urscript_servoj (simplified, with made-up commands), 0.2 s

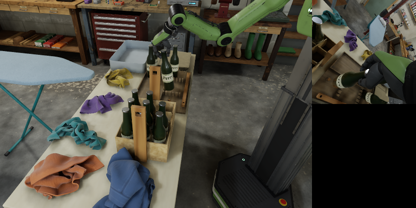R joints 29 28 90 -106 23, 523 -415 312, -33 -8 -94, 74 -64 -21, 21, tips 15 28 124, 25 64 125, 7 63 125, -10 43 55. Torso joints 931. Base. Camera 966 481 773, -32 -72 -61, -92 40 1
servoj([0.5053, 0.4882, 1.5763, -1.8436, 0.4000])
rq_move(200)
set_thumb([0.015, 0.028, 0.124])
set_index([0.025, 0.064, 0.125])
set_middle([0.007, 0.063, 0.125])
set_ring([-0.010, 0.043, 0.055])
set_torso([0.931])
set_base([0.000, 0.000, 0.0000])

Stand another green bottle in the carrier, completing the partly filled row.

servoj([0.5202, 0.4139, 1.6465, -1.8552, 0.2872])
rq_move(239)
set_thumb([0.018, 0.057, 0.112])
set_index([0.022, 0.048, 0.120])
set_middle([0.006, 0.049, 0.118])
